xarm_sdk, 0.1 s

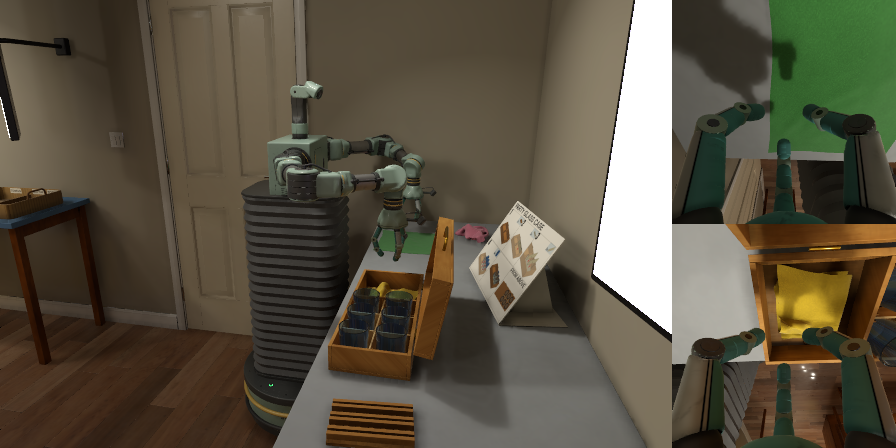R 441 -405 151, 0 0 -100, -55 -83 0, 50, tips 0 -33 147, 28 16 147, -29 16 146. L 465 261 83, 0 0 -100, 52 -85 0, 50, tips 0 33 147, 29 -17 147, -28 -16 147. Base. Camera 572 -1774 670, -21 93 -29, 98 22 -1
right.set_servo_cartesian([441.1, -405.1, 151.4, -179.8, 0.1, -33.6])
right.set_gripper_position(297)
right.move_thumb(0.0, -33.0, 146.6)
right.move_index(28.3, 16.1, 146.8)
right.move_middle(-28.6, 16.4, 146.5)
left.set_servo_cartesian([465.2, 261.2, 83.2, -179.9, 0.1, 31.6])
left.set_gripper_position(298)
left.move_thumb(0.0, 33.0, 146.8)
left.move_index(28.9, -16.7, 146.7)
left.move_middle(-28.0, -16.3, 147.0)
base.move(0.0, 0.0, 0.0)

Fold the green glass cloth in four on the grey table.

right.set_servo_cartesian([446.4, -343.7, 147.3, -179.9, 0.2, -37.4])
right.set_gripper_position(298)
right.move_thumb(0.0, -32.5, 146.6)
right.move_index(28.4, 16.2, 146.8)
right.move_middle(-28.2, 16.0, 146.4)
left.set_servo_cartesian([465.7, 263.4, 79.4, -180.1, -0.3, 34.4])
left.set_gripper_position(299)
left.move_thumb(0.0, 33.1, 146.8)
left.move_index(28.9, -16.9, 146.7)
left.move_middle(-28.2, -16.3, 146.9)
base.move(0.0, 0.1, 0.0)
